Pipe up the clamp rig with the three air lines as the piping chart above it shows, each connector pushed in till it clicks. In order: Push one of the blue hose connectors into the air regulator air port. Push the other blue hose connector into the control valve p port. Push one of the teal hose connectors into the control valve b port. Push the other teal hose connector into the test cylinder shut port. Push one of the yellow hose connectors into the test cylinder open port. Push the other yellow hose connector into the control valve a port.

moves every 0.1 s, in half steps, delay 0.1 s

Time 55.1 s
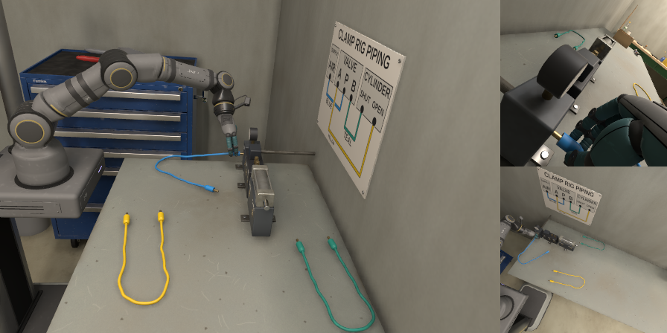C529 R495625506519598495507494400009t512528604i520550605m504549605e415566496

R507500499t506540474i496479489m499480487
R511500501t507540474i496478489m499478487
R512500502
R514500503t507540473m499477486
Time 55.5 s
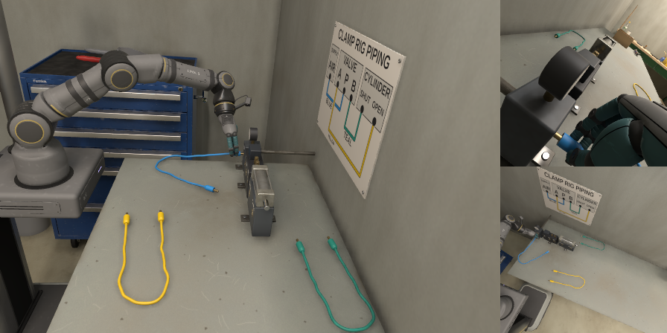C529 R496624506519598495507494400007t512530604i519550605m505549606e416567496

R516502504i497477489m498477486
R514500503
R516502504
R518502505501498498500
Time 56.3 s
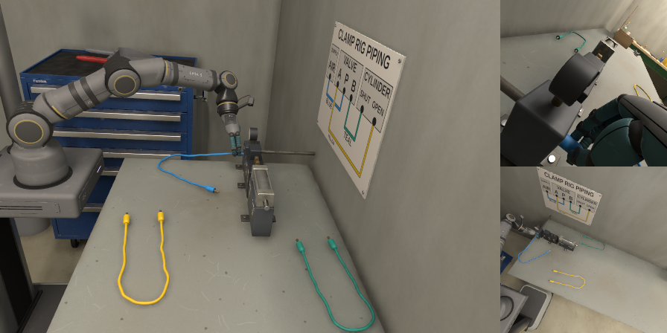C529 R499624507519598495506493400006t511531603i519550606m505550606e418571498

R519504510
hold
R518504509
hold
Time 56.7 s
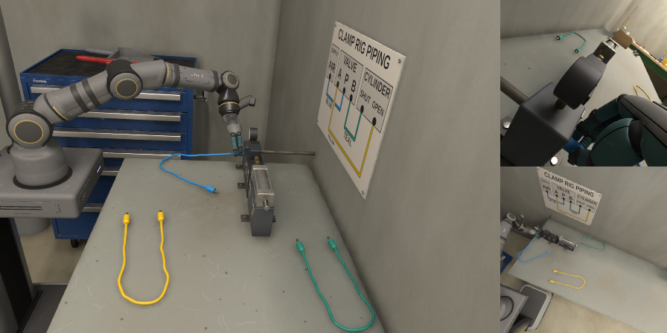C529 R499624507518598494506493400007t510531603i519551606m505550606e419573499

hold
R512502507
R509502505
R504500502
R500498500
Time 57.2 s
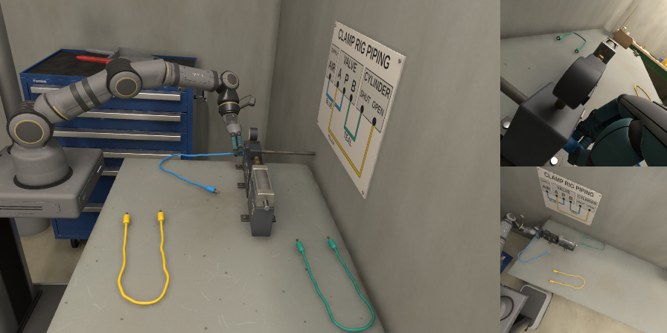C529 R499624507519598494506493400007t510531603i519551606m505550606e418573499

R500498500
R500498500
hold
hold
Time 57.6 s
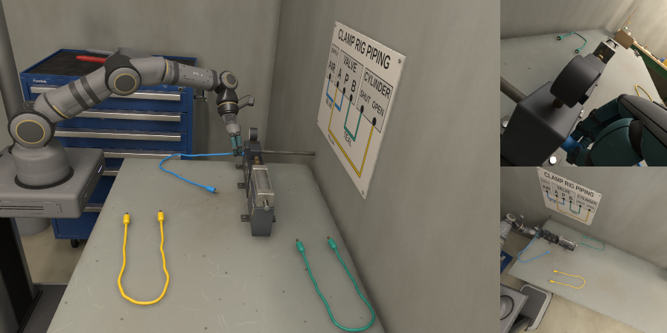C529 R498624507519598495507493400006t512531603i519550606m505550606e417570498

hold
Rt507539475i496476488m498476485
Rt505528485i498484493m499484491
Rt502504498i500502499m500502498
Rt500485501i500514500m501515499
Rt500481501i499516500m503517500
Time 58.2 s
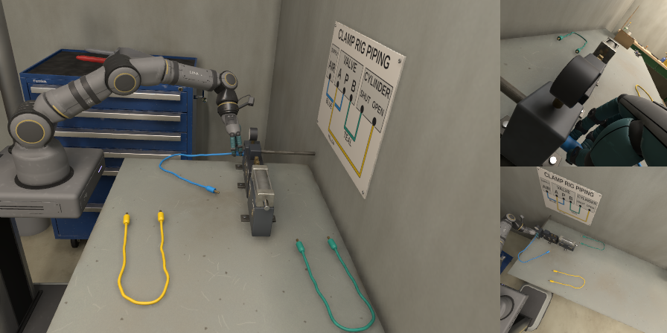C529 R498624507519598495507494400007t512530603i521551606m502550606e417569497

Rt500480501i499514500m502515500
Rt500491500i500505500m501506500
R498500499t500498500m500501500
hold
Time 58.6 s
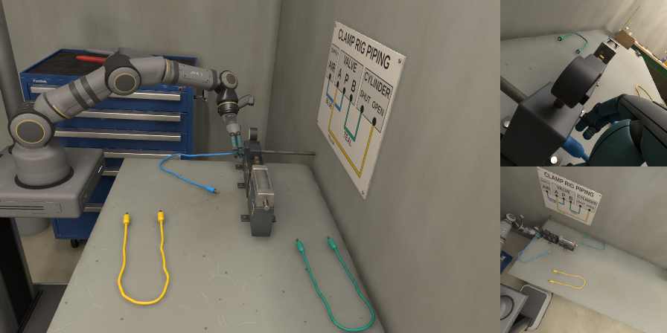C529 R499624507519598495507494400043t512512604i520567606m505567605e417569497

Rm500499500
R498496499
R498484499
R494468494500502500500
R486456467500514500500e496482482
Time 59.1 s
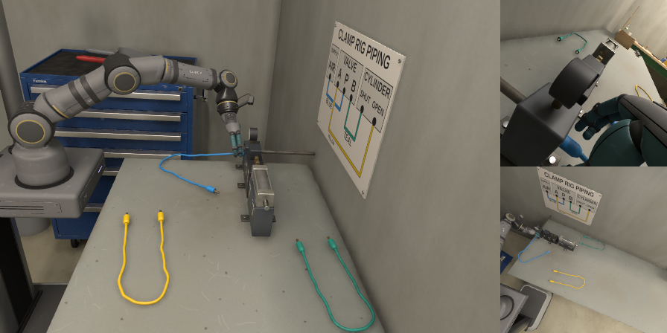C529 R498623507519598495507494400041t512512605i520566606m505566605e417569497

R478452436500530500500e494476469
R465464404500546500500e493472458
R453482389501558498500
R438500383499562497500
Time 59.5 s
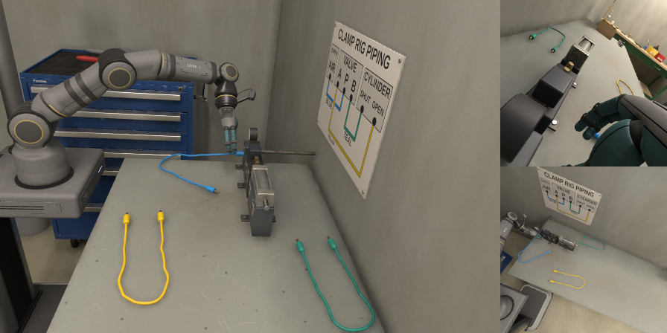C529 R494616496518598492489494401041t512512605i520566606m505566605e416565493

R426512388498564499500
R428528402498556499500
R438540417500548500500
R462546443500530500500
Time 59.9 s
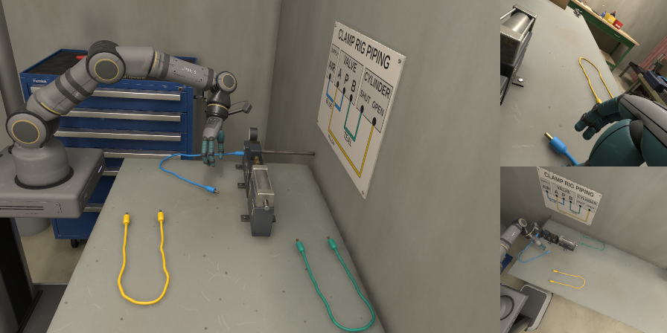C529 R484618479516598486458494410041t512513605i520566606m505566605e412559485

R485542469
R498530487
hold
R501504498
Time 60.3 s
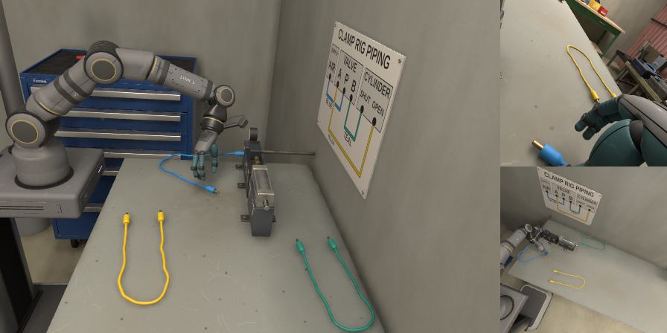C529 R479625472514598484446494416041t512513605i520566606m505566605e412558483

hold
hold
R504514497t500503500i500496500m500497500
R505528496500502500500t500505500i500494500m500495500
R506540494t500505500i500494500m500495500
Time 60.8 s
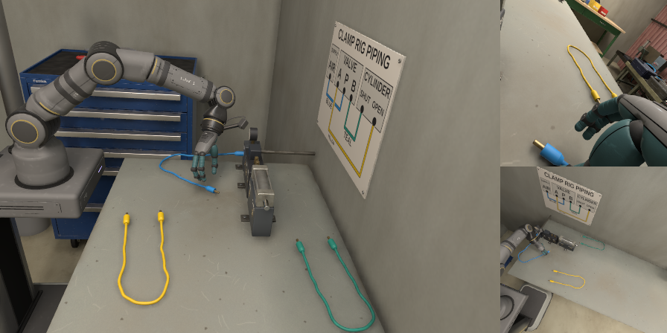C529 R479626472514598484446494416040t512513605i520565606m505565605e413559483

R506542492t500505500i500493500m500495500
R504534493t500504500i500493500m500495500
R504526493t500504500i500493500m500495500
R502514496t500504500i500493500m500495500
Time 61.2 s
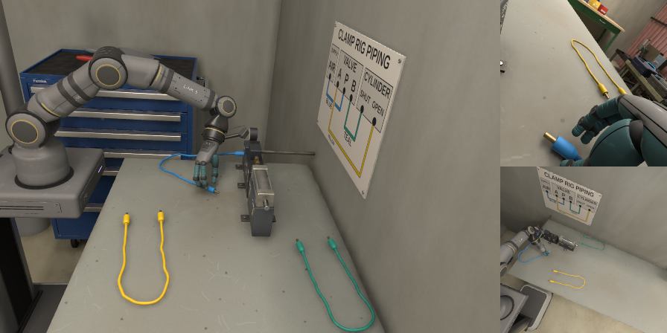C529 R480632471514598484445494416028t513518605i520558606m505560605e415562483

R501508498t500505500i500493500m500495500
Rt500505500i500493500m500495500
Rt500505500i500493499m500495500
Rt500505500i500496499m500495500
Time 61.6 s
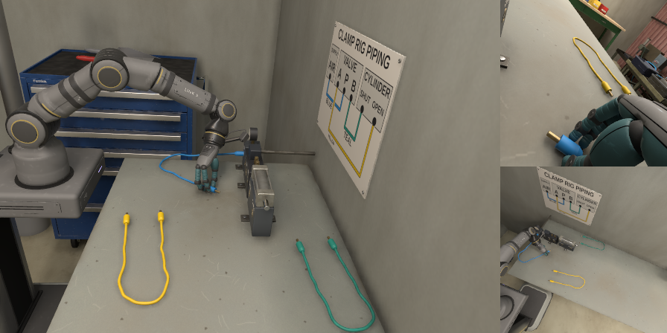C529 R481635470514598484445494416016t513523605i520550606m505554605e416562483

Rt500500499i499498499m500495500
Rt500500499m500494499
Rt500503499i499497499m500498499
Rt501510498i499496499
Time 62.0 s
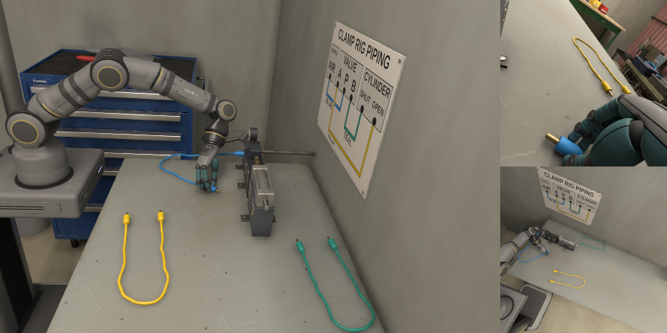C529 R481635470514598484445494416011t512524605i521548606m505548606e416562483

R501500498t501515496i499494498m500498498
Rt501518495i498492497m499495497
Rt502516496i498491497m499493497
Rt502515496
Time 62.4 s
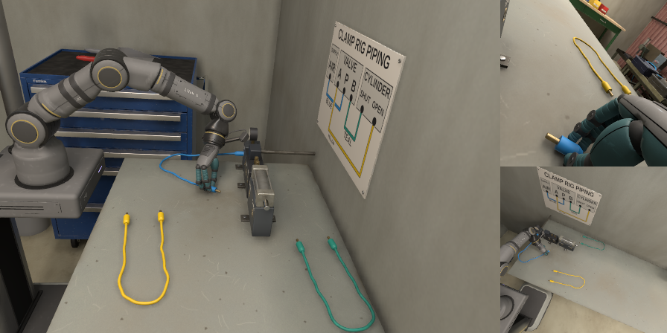C529 R481635470514598484445494416009t512526604i521547606m506548605e416563483

R498492499500494500500
R498478499500484500500
R498454499499468497500
R498428499498452495500e443436488
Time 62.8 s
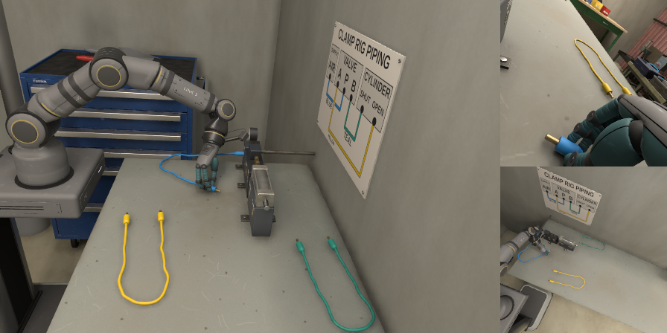C529 R481634470515598484448494415009t512526605i521547606m505548605e415561483

R501418507498440495500
R505428521498432495500
R515460531498440495500
R529500534500456496500
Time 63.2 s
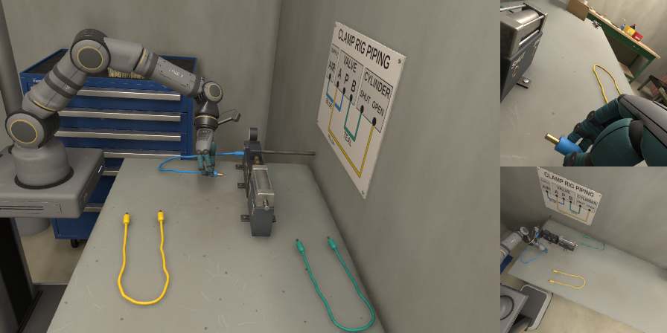C529 R481622472522597489478494403009t512526605i521547606m505548605e404550481

R539526525501476498500
R535532514
R524524506
hold
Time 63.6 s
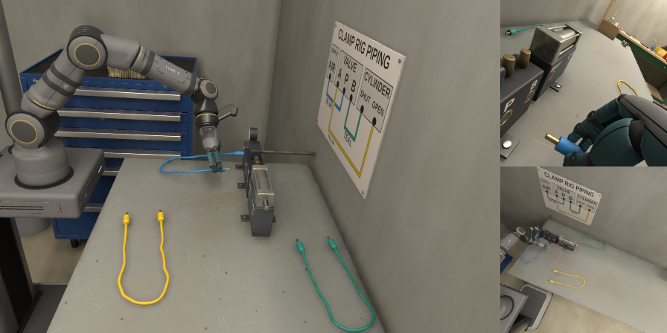C529 R486623477525597494497494400009t512526605i521547606m505548605e404550482

hold
R501500498
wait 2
R513498500
R527496501499502502500
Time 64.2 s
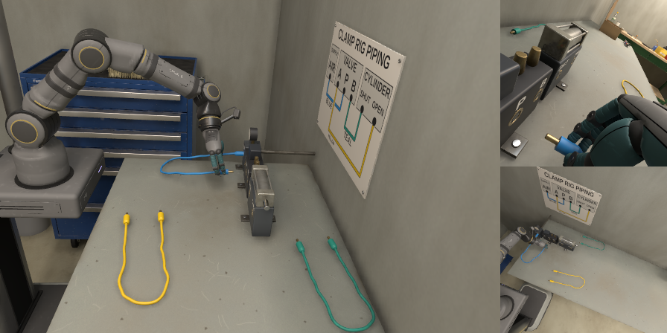C529 R488625477525597494498495400009t512526605i521547606m505548605e406552482

R539496503500502504500
R544498503500504504500
R539498503
R530498503
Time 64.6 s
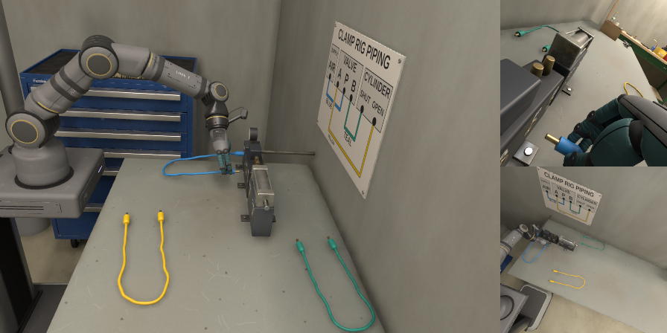C529 R492624478524597494497494400009t512526605i521547606m505548605e411556483

R520498501
R513500500
hold
hold
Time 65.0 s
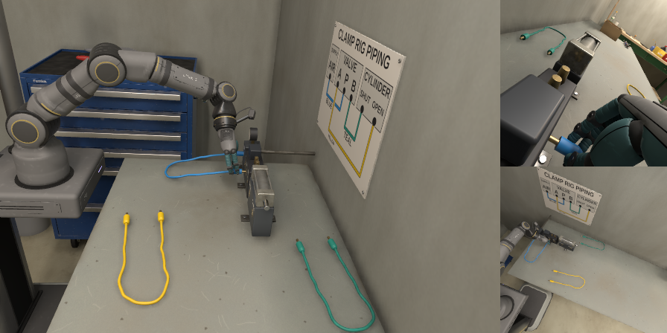C529 R497624478523597493495494400009t512526605i521547606m505548605e414560484

hold
R502498501t503519493i497489495m500492495
R504498502t505532485i496483492m499485492
R507498504t508542474i494477487m499480487
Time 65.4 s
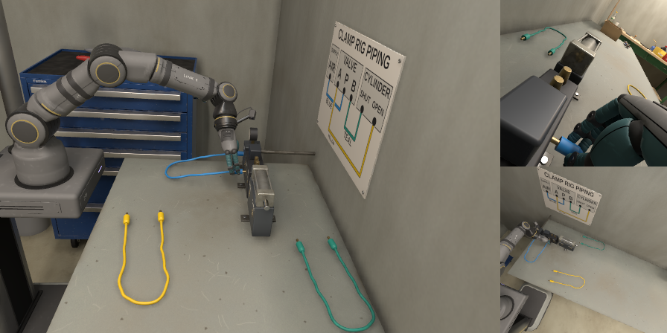C529 R498624478523597493496494400008t512526605i520547606m505548605e414560484

R510500503
R512500504t508542473i496476486m497480487
R514500503t508542473i494476487m498479487
R513500505t508542473
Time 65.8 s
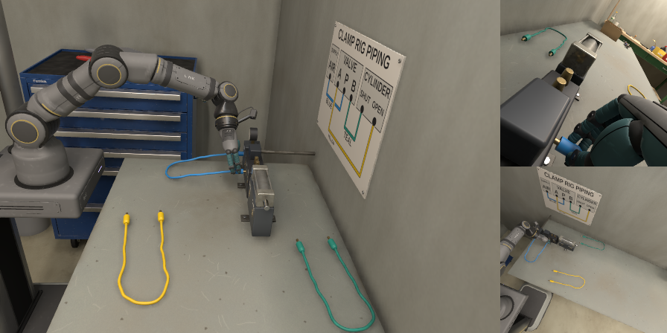C529 R499624479523597493495494400006t511528604i520546606m505547605e415561484

R513500505
R514502508
R518504509t507538478i494478489m498480488
R519504510t507534482i495481491m499482490
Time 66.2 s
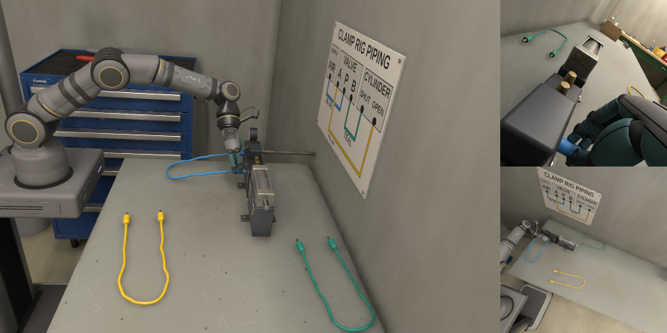C529 R500624479523597493495494400006t511529604i521546606m505548605e416563485

R521504511t506530486i495483492m499484492
R521506511t505525490i496485494m499486494
R518504512t504520493i496487495m500488495
R517506511
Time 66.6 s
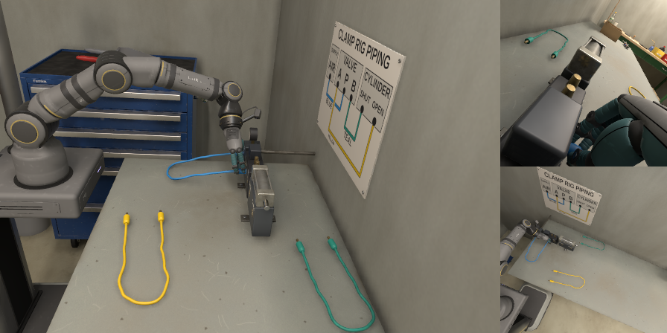C529 R502624479523597493495494400006t510529604i521547606m504549606e417565486

Rm501486493
Rt506519492i499485494
Rt506520492i498484494
Rt506521491m501484492
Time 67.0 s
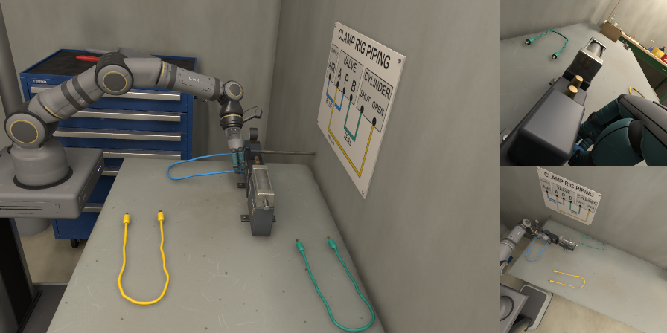C529 R502624479523597492495494400006t509531604i520548607m503551607e418566486

Rt506522491
R511506508t507523490i497483493m500483491
R504504505
R501504503t508524489i498482492m498482491
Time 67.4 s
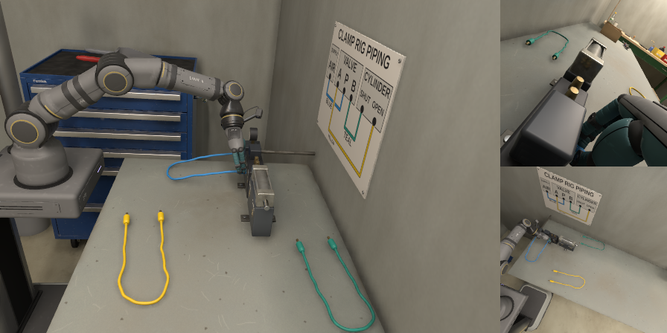C529 R502623480523597492495494400006t507531603i518548607m506551607e418566486

R498502499t507522490
R494506499t505514494i500488495m501485492
R494508499t504510496i500492497m504490495
R496508500t503505499i500496499m503493497
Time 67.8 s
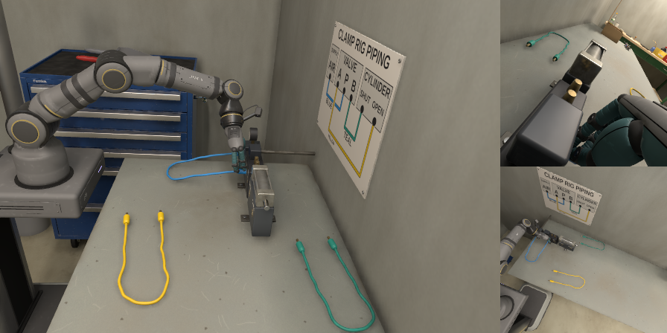C529 R502623479524597493495494400000t510534603i518543605m500549606e417564485

Rt501503499i499498499
hold
Rm500494498
hold
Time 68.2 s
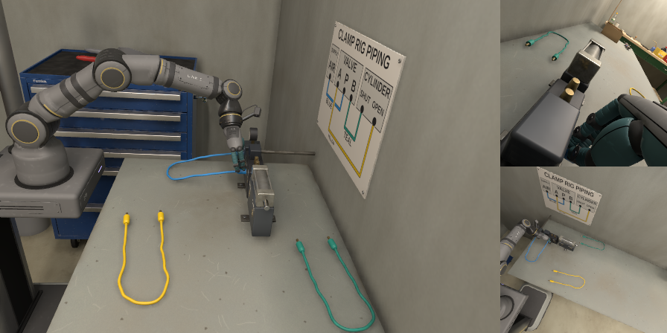C529 R502623479524597493496494400000t512533603i519542605m505548606e416563485

hold
Rt501501500i500501500m500497498
Rt500493501i501510501m500505499
Rt500483501i502519501m500514499
Rt500481501i501521501m500517500
Rt500484500i500516500
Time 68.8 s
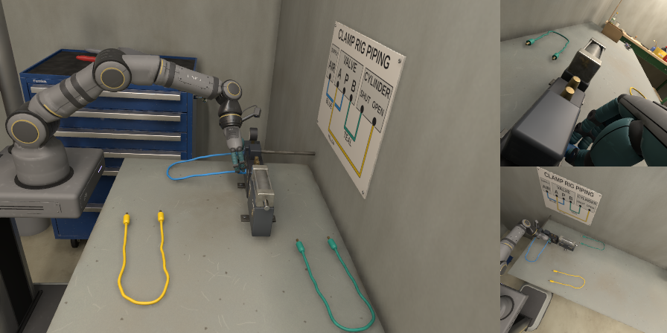C529 R502623479523597493496494400005t513531604i520546605m505550605e416563485

Rt500492500
Rt500497500
hold
hold
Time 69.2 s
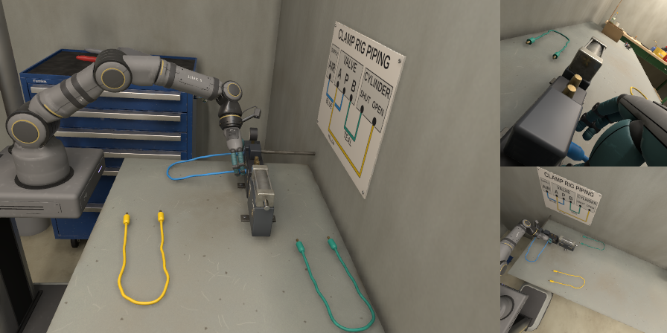C529 R502624479523597493496494400041t513513604i520566605m505566606e416563485

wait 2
R498498499
R498492499
R496482500
R488466501
R477450501
R464442499
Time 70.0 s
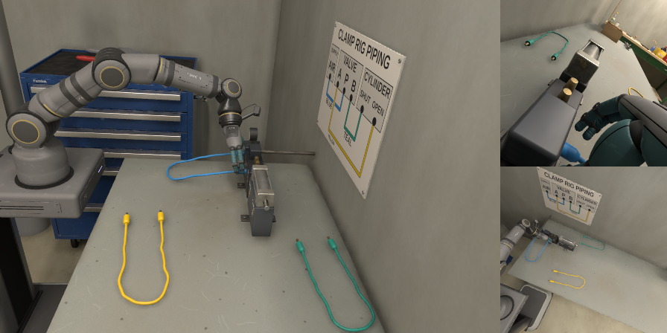C529 R501621480523597493496494400041t513513604i520566605m505566606e415562485

R452442497e456450485
R448452495e455452483
R455464494
R471476496
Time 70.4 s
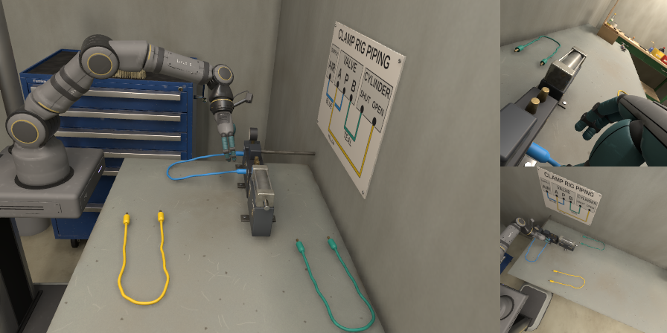C529 R494612479523597494496494400041t513513604i520566605m505566606e408554483

hold
hold
R498500499
hold
hold
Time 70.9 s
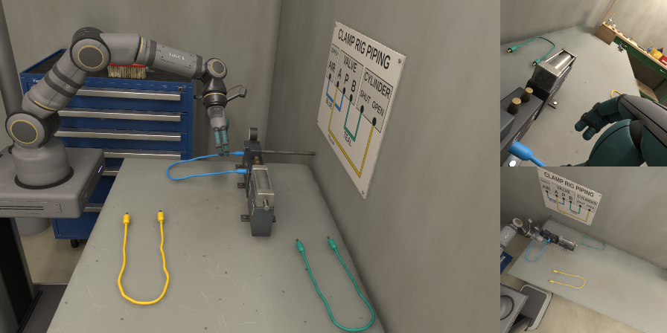C529 R490609479523597493496494400041t513513604i520566605m505566606e405551482

hold
B500495500
B500485500
B501474500
B501465499
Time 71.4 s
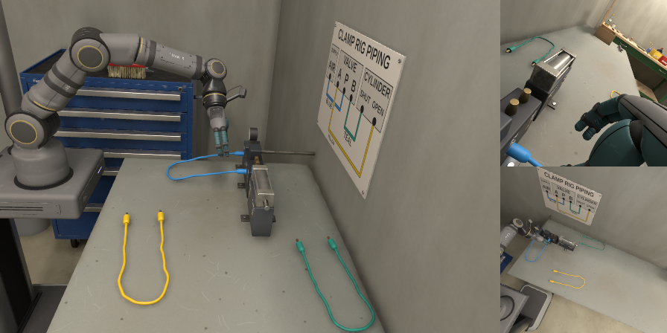C529 R490609477523597493496494400041t513513604i520566605m505566606e405551479

B501456499
B501448499
B501442499
B501437499
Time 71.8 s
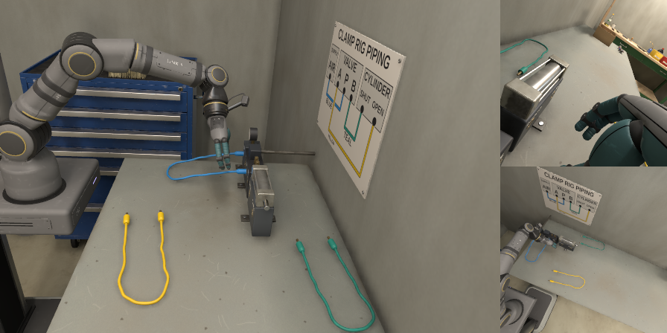C529 R492609458523597493495494400041t513513604i520566605m505566606e407551461

B501434499
B501432499
B501432499
B501434499
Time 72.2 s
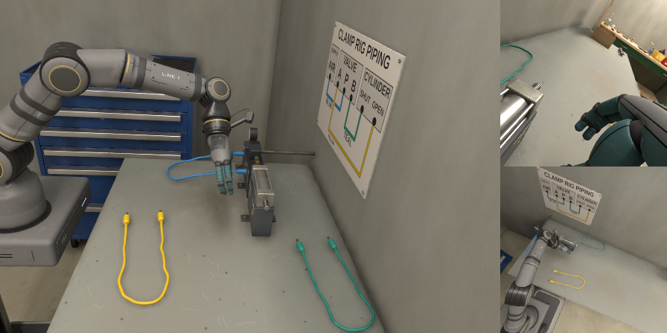C529 R495609429523597493495494400041t513513604i520566605m505566606e411551433

B501437499
B501442499
B501449499
B501457499
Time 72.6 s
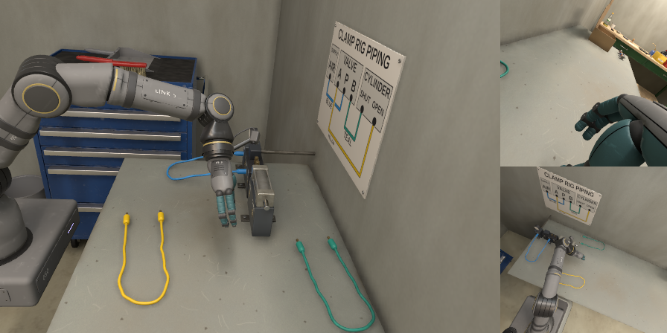C529 R498609401523597493495494400041t513513604i520566605m505566606e413551405

B501466499
B500476499
B500486500
hold
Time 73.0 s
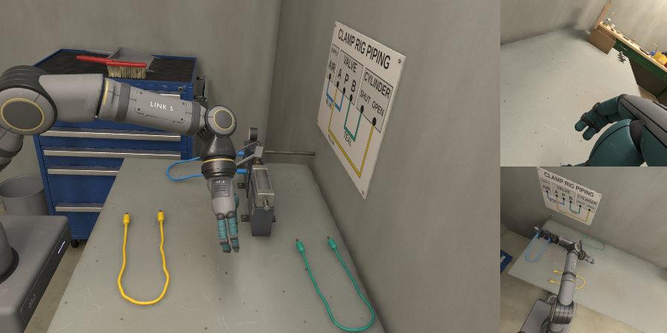C529 R500609385523597493494494400041t513513604i520566605m505566606e415551390

hold
hold
hold
hold
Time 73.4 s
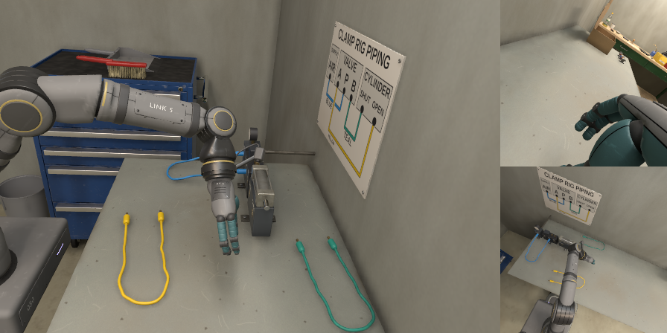C529 R500609385523597493495494400041t513513604i520566605m505566606e415551389

R509502505500488500500
R518504509500476500500
R533506518500456500500
R544508524500442500500
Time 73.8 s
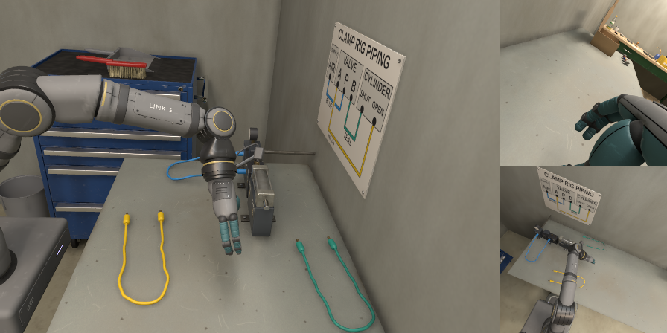C529 R501609386523597494500494400041t513513604i520566605m505566606e415551389

R552512530500432500500
R554512531500428500500
R556514530500426500500
R556512530500424500500
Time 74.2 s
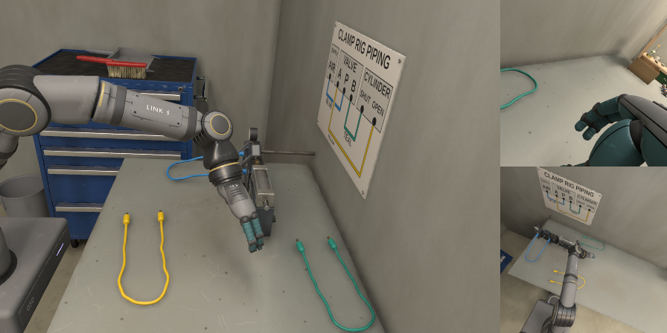C529 R509611391523597503536494407041t513513604i520566605m505566606e414550387

R558512531500424500500
R557512533500424500500
R558512531500426500500
R558514531500426500500e535538455
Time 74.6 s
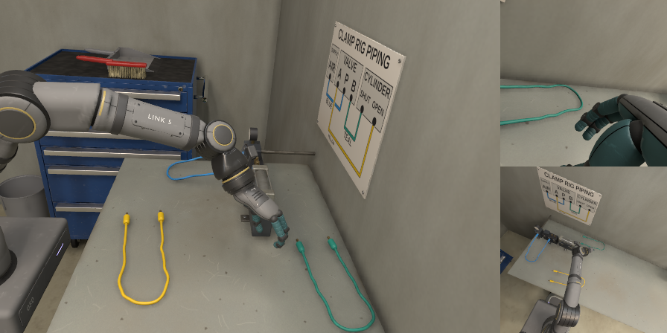C529 R519613397519597512573494432041t513513604i520566605m505566606e416552383

R558512531500426500500e545552449
R559512534501424498500
R560510532501424498500
R560514532501426498500
